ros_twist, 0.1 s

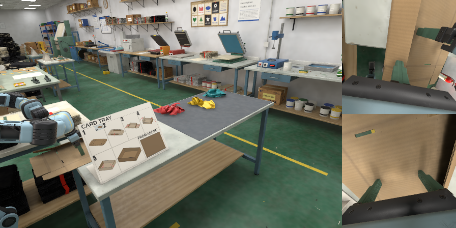R 516 -73 816, 18 0 -98, 0 100 0, 100. L 420 42 841, 13 -36 -93, -5 -93 35, 0. Base. Camera 281 -1254 1474, 58 71 -40, 76 -64 -5

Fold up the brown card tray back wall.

right_twist: {linear: {x: 0.000, y: 0.000, z: 0.000}, angular: {x: 0.00, y: 0.00, z: 0.00}}
right_gripper: {position: 0.100}
left_twist: {linear: {x: -0.006, y: -0.006, z: -0.013}, angular: {x: 0.00, y: 0.00, z: 0.00}}
left_gripper: {position: 0.000}
cmd_vel: {linear: {x: 0.000, y: 0.000}, angular: {z: 0.00}}
